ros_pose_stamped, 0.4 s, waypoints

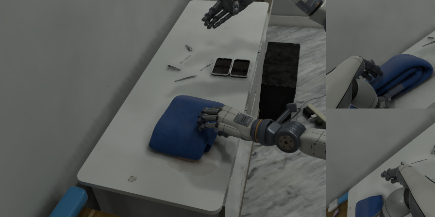R 514 -148 226, 20 95 -23, 87 -28 -41, 96, tips 15 -12 123, 21 106 124, 4 106 125, -13 107 122, -28 104 102. L 464 163 41, 60 -23 -77, -75 16 -64, 46, tips 16 -25 124, 21 -84 125, 4 -89 125, -13 -88 122, -28 -81 109. Camera 321 824 687, 31 -70 -64, -94 -32 -11
right_pose: {position: {x: 0.5144, y: -0.1483, z: 0.2263}, orientation: {x: -0.701, y: -0.351, z: -0.385, w: 0.488}}
right_gripper: {position: 0.0960}
right_thumb: {thumb_x: 0.0149, thumb_y: -0.0120, thumb_z: 0.1231}
right_index: {index_x: 0.0211, index_y: 0.1056, index_z: 0.1242}
right_middle: {middle_x: 0.0039, middle_y: 0.1063, middle_z: 0.1253}
right_ring: {ring_x: -0.0126, ring_y: 0.1067, ring_z: 0.1216}
right_little: {little_x: -0.0282, little_y: 0.1043, little_z: 0.1022}
left_pose: {position: {x: 0.4639, y: 0.1628, z: 0.0409}, orientation: {x: -0.577, y: 0.742, z: -0.293, w: 0.175}}
left_gripper: {position: 0.0464}
left_thumb: {thumb_x: 0.0159, thumb_y: -0.0249, thumb_z: 0.1239}
left_index: {index_x: 0.0206, index_y: -0.0840, index_z: 0.1252}
left_middle: {middle_x: 0.0041, middle_y: -0.0886, middle_z: 0.1247}
left_ring: {ring_x: -0.0127, ring_y: -0.0879, ring_z: 0.1217}
left_little: {little_x: -0.0277, little_y: -0.0806, little_z: 0.1095}

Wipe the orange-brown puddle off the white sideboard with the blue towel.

right_pose: {position: {x: 0.5153, y: -0.1484, z: 0.2256}, orientation: {x: -0.701, y: -0.350, z: -0.384, w: 0.489}}
left_pose: {position: {x: 0.5304, y: 0.1078, z: 0.0329}, orientation: {x: -0.580, y: 0.746, z: -0.282, w: 0.167}}
left_gripper: {position: 0.0318}
left_thumb: {thumb_x: 0.0139, thumb_y: -0.0272, thumb_z: 0.1229}
left_index: {index_x: 0.0211, index_y: -0.0786, index_z: 0.1256}
left_middle: {middle_x: 0.0043, middle_y: -0.0837, middle_z: 0.1256}
left_ring: {ring_x: -0.0127, ring_y: -0.0870, ring_z: 0.1217}
left_little: {little_x: -0.0276, little_y: -0.0800, little_z: 0.1095}
